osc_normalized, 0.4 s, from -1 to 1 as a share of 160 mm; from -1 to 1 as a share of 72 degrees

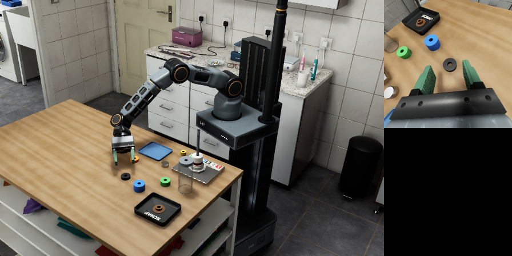R 689 52 60, 38 78 -50, 89 -45 -1, 59. Base. Camera 1338 1299 1001, -55 -68 -49, -79 62 3

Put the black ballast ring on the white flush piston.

[0.071, 0.129, -0.127, 0.000, 0.000, 0.000, -0.26, 0.000, 0.000, 0.000]
